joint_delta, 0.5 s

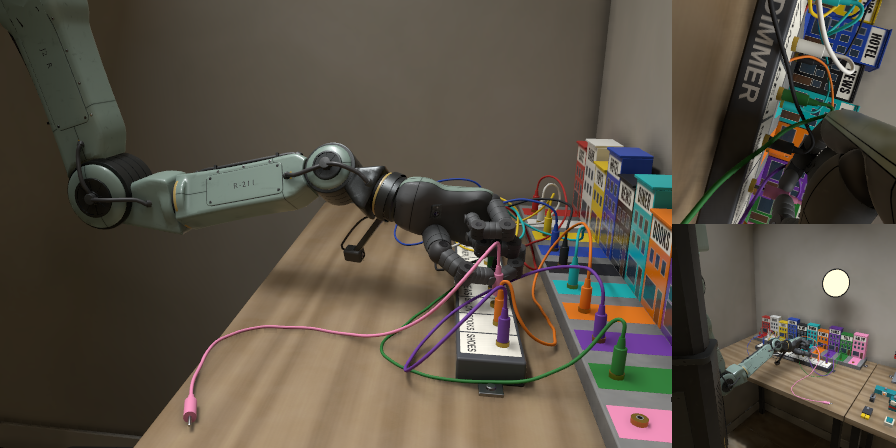R joints 42 9 94 -32 -32 -41, 508 -517 65, -11 -92 -37, 99 -15 8, 0, tips 22 42 129, 25 65 132, 8 54 76, -14 52 67. Torso joints 541. Base. Camera 12 -1022 330, 46 84 -28, 88 -48 -1

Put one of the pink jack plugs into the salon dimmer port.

R502496469464539551500t504526485i505476482m500500500r500500500 B500500500
